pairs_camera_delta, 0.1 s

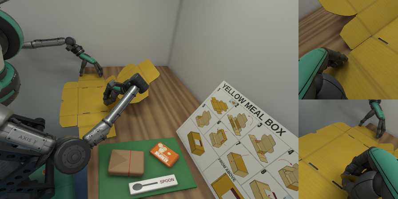R -195 17 778, -46 76 46, -52 -65 55, 0, tips 16 45 120, 20 58 124, 4 56 123, -12 57 122, -28 59 110. L -365 -153 1052, -5 93 37, -99 -1 -12, 96, tips 15 13 122, 21 -106 124, 4 -106 125, -12 -107 121, -28 -104 102. Base. Camera 1350, 13 -81 -58

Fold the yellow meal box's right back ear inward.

R: position x=-9 y=+0 z=+7 rotation rx=-0.2 ry=+4.5 rz=-2.0 thumb thumb_x=+2 thumb_y=+20 thumb_z=-11 index index_x=+0 index_y=-18 index_z=-7 middle middle_x=+0 middle_y=-5 middle_z=-2 ring ring_x=+0 ring_y=-2 ring_z=+0 little little_x=+0 little_y=-2 little_z=+0 | L: position x=-4 y=+13 z=+9 rotation rx=-0.7 ry=-0.2 rz=-0.4 grip=-7 thumb thumb_x=-3 thumb_y=-6 thumb_z=+0 middle middle_x=-3 middle_y=+5 middle_z=+1 ring ring_x=+0 ring_y=+0 ring_z=+0 | base forward=+0 left=+0 turn_left=+0.0
